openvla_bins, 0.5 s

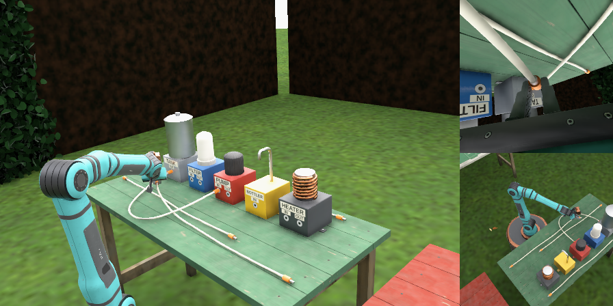R -352 138 2029, -3 38 92, -99 10 -7, 16. Camera 882, -7 -94 -33

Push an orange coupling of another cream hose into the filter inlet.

161 127 147 133 191 151 0
